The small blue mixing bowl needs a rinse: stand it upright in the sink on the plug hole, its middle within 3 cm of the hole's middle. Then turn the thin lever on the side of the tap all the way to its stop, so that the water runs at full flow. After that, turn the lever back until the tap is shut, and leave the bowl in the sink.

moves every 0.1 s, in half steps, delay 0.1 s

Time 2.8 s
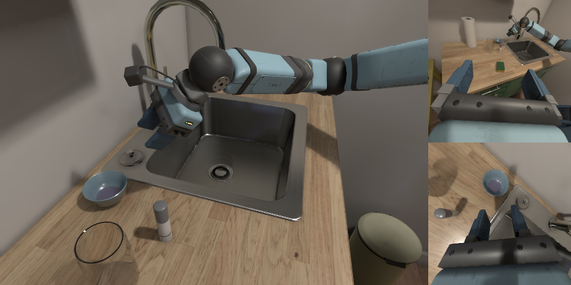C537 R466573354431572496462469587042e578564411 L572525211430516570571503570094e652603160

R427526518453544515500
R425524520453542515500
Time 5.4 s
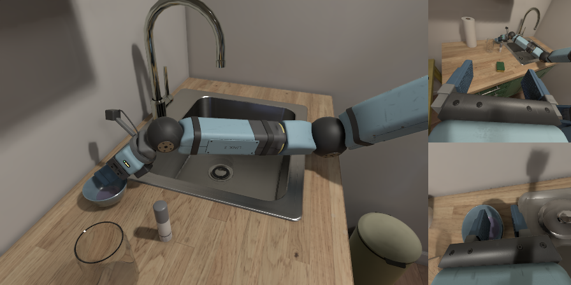C537 R437603359419558496512524596042e572591379 L572525211430516570571503570094e652603160

R500500500500500500460
R500500500500500500500
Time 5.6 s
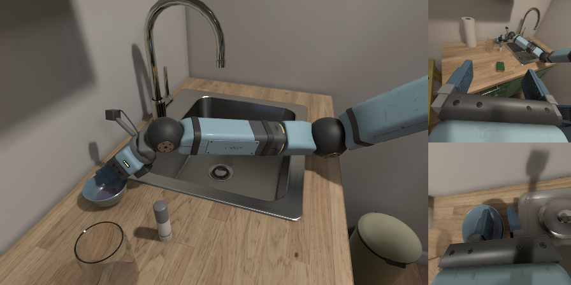C537 R437603359419558496512524596019e572591379 L572525211430516570571503570094e652603160

hold
hold
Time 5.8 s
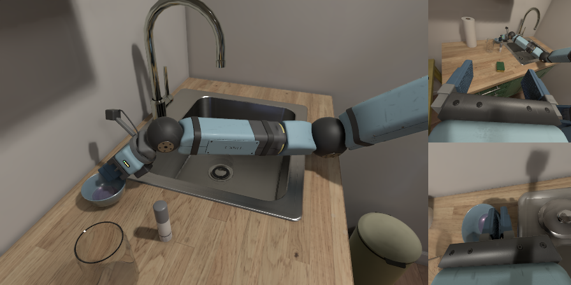C537 R437603359419558496512524596008e572591379 L572525211430516570571503570094e652603160

hold
hold
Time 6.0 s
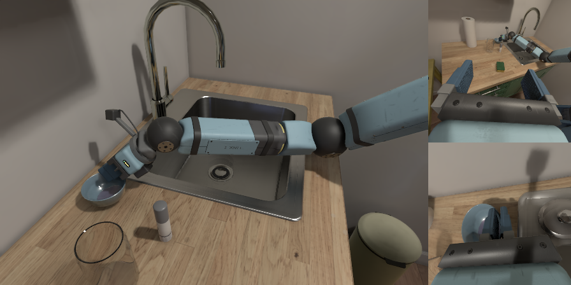C537 R437603359419558496512524596008e572591379 L572525211430516570571503570094e652603160

hold
hold
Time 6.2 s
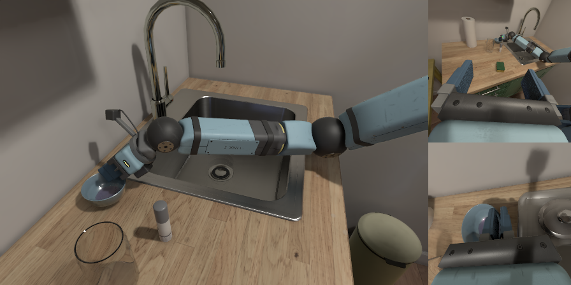C537 R437603359419558496512524596008e572591379 L572525211430516570571503570094e652603160

R500490500e499494496 L500490500e500490500
R500476500e499478496 L500476500e500476500
